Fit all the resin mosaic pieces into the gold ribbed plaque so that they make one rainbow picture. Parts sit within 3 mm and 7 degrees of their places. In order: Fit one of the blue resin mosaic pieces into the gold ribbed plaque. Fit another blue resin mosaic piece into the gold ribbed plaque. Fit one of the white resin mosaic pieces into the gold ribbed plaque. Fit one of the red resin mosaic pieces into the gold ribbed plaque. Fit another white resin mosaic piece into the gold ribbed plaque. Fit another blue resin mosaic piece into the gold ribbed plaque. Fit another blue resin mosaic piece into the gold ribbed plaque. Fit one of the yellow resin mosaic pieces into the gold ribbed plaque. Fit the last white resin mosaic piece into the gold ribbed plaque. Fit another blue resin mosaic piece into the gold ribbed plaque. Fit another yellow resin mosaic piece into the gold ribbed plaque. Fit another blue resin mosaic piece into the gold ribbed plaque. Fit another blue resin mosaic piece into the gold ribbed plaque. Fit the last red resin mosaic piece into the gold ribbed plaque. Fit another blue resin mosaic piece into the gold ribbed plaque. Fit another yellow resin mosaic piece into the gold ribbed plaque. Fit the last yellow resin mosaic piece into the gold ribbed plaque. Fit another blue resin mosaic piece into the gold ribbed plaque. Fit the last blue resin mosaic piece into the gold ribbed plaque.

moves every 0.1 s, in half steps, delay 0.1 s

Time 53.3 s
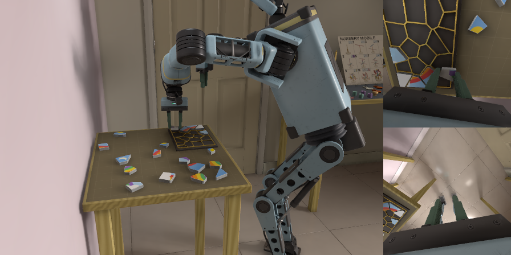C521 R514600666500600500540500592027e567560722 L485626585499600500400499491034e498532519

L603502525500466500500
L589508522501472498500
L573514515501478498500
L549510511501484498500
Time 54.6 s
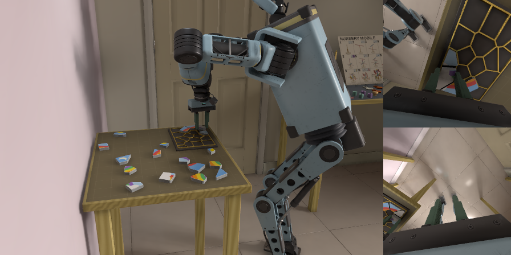C521 R514600666500600500540500592027e567559722 L509630591500600500406500465034e495534527

L500512500
L500508500
hold
hold
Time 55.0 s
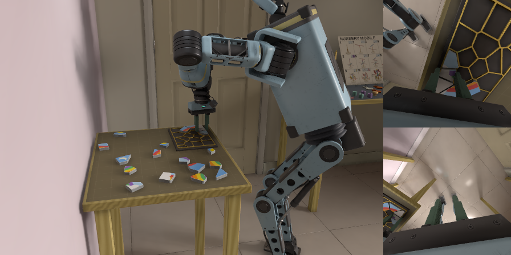C521 R514600666500600500540500592027e567559722 L509632591499600500406500465034e495535527

hold
L500500500500500500510
L500500500500500500505
hold
hold
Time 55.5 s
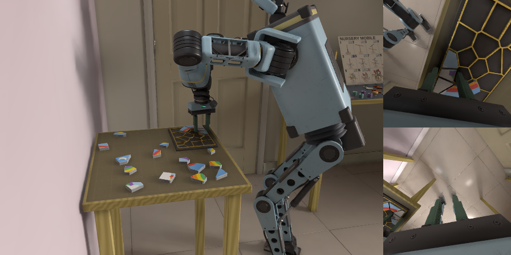C521 R514600666500600500540500592027e567559722 L509632591499600500406500465044e495535527

L500494500
L500484500
L498478493500502500500
L495478480500508500500
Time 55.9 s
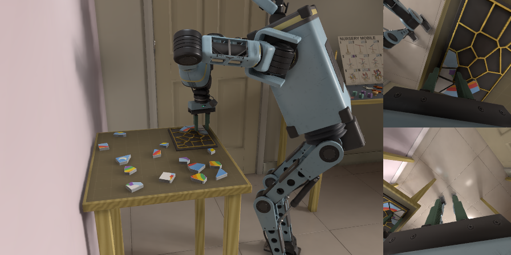C521 R514600666500600500540500592027e567559722 L509631591499600500406499465039e495534527

L488480460500516500500
L484484438500522500500e528496425
L479488416500528500516e542506404
L475490400500534500500
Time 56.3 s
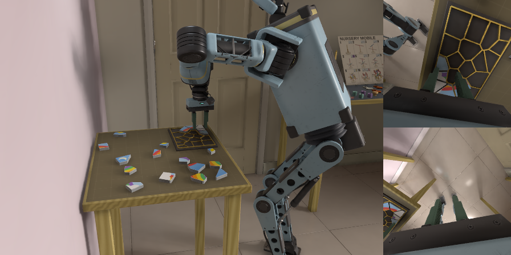C521 R514600666500600499540500592027e567560722 L506626582499600500403499475039e499532516

L471492393500538500500
L472498389498540499500
L470502388498540499500
L470502388500540500500
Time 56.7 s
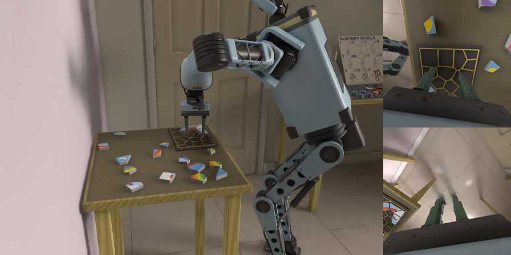C521 R514600666500600499540500592027e567560722 L500625559500600500400500503055e514535492

L470504388499540502500
L470510386498538501500
L472514395498536499500e586576457
L476518413498530499500
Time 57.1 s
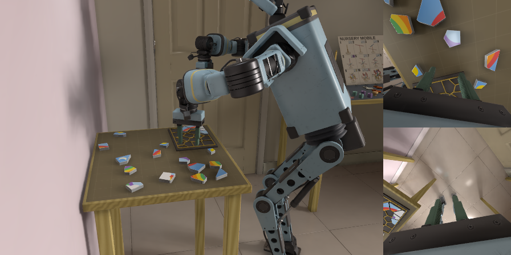C521 R514600666500600500540500592027e567560722 L494626535499600501405499532055e537552473

L483516433496522501500
L489512458498514501500
L492508475498508501500
hold
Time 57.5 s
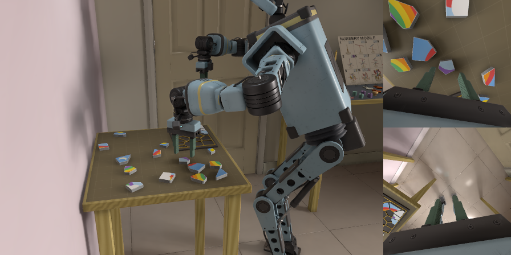C521 R514600666500600500540500592027e567560722 L490629521500600500412500548055e547560470

hold
L500500500500500500500
L500500500
hold
L500504500
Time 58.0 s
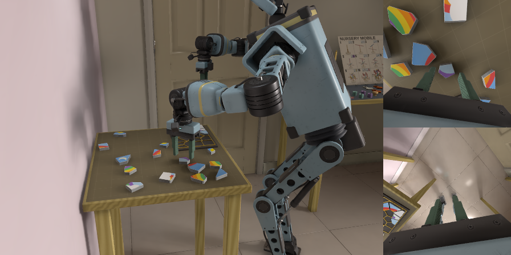C521 R514600666500600500540500592027e567560722 L490630519499600500413500549055e547560470

L498514499
L498520499
L500518500
L500514500
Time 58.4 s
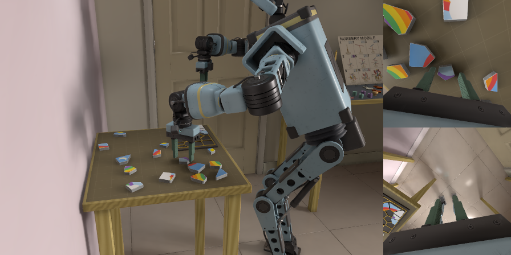C521 R514600666500600500540500592027e567560722 L490633519500600500413500549055e546560470

L500508500
L500502500500500500482
hold
hold
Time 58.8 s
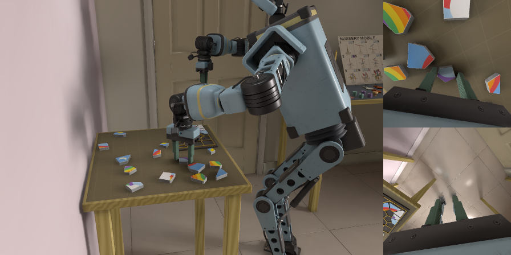C521 R514600666500600500540500592027e567560722 L489634519500600500413500549043e546559470

hold
L500496500
L500486500
L501478504500494500500
L504474516500482500500
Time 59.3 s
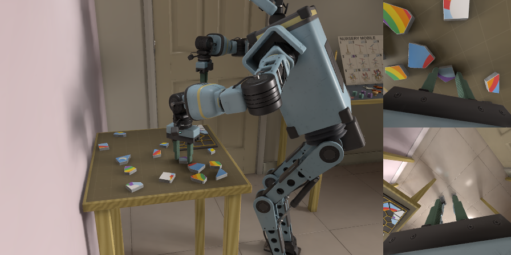C521 R514600666500600500540500592027e567560722 L489633519499600500413500549042e546560470

L509476529500464500500
L511478542500448500500
L515482554501434498500
L516486562500422500500
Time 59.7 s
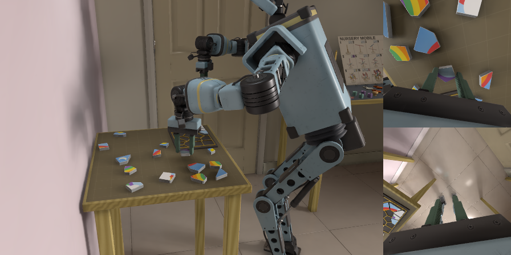C521 R514600666500600500540500592027e567560722 L491628525499600500403499526042e544558470

L516490564500418500500
L518494565500418500500
L516498564501418498500e436444537
L518498565502416499500e438456546
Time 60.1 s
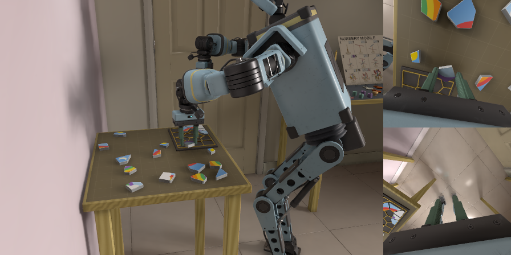C521 R514600666500600500540500592027e567560722 L495625541499600499408499460042e528544478

L518498565502416501500e441460550
L517500567500416500500e440460554
L517502567500416500500e443472557
L517500567500416500500
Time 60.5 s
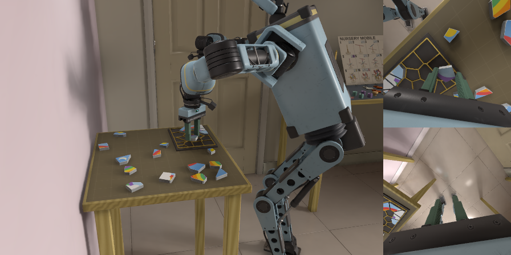C521 R514600666500600500540500592027e567559722 L499625553500600499442499418042e518537487

L518500565502414501500
L518504565502416501500
L516510558500424500500
L511512551500434500500e465502553
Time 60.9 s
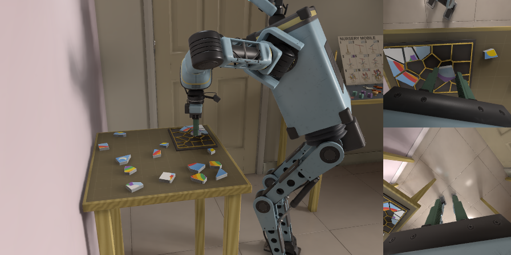C521 R514600666500600500540500592027e567560722 L503626568500600500501500400042e507533501

L509510536500452500500e478510537
L506508522500470500500
L504504509500486500500
hold
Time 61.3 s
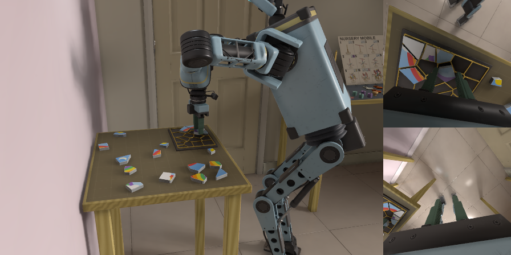C521 R514601666501600500540500592027e567561722 L505628576500600499538499407042e501534510

hold
hold
L500508500
L500516500
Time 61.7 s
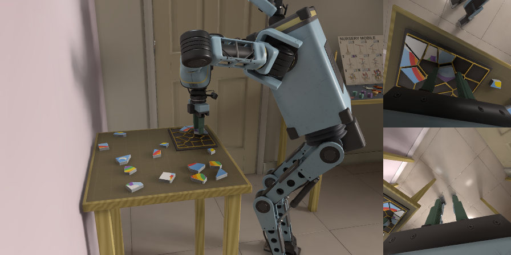C521 R514600666500600500540500592027e567560722 L505628577500600500539500408042e501534510

L501518498
L501514498
L500510500499498502500
L500508500
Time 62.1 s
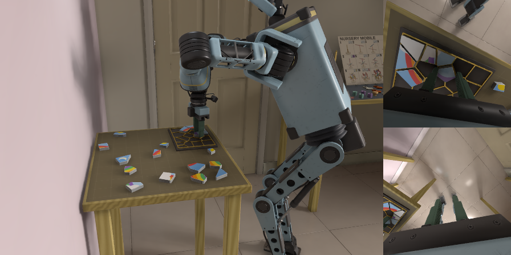C521 R514600666500600500540500592027e567560722 L505632576500600500539500408042e501535511

L500506500500500500500
hold
hold
L500502500500500500510
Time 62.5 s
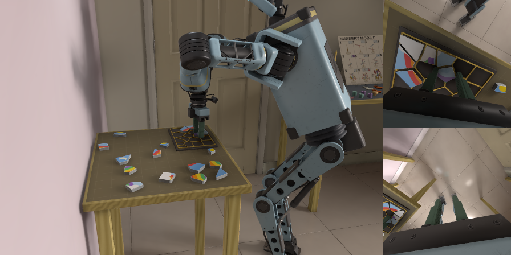C521 R514600666500600500540500592027e567560722 L505632577499600500540500408042e500536512

L500502500500500500505
hold
hold
L500498500
L500488500
